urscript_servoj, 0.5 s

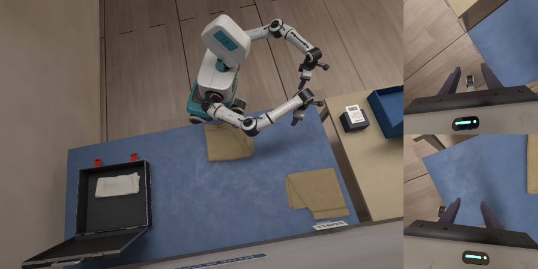R joints 116 27 -93 67 -72 106 -137, 532 -182 172, 0 0 -100, -1 -100 0, 62. L joints 119 8 -101 56 118 -101 47, 533 63 172, 0 0 -100, 0 -100 0, 62. Torso joints 192. Base. Camera 349 -884 1556, -21 32 -92, 95 28 -12
servoj([2.0185, 0.4655, -1.6243, 1.1735, -1.2514, 1.8562, -2.3917]) # right
rq_move(131) # right
servoj([2.0809, 0.1452, -1.7609, 0.9742, 2.0512, -1.7647, 0.8260]) # left
rq_move(131) # left
set_torso([0.192])
set_base([0.000, 0.000, 0.0000])

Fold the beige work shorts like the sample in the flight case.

servoj([2.0186, 0.4650, -1.6248, 1.1705, -1.2522, 1.8579, -2.3946]) # right
servoj([2.0807, 0.1444, -1.7600, 0.9749, 2.0503, -1.7625, 0.8277]) # left
set_base([0.000, 0.000, -0.3138])
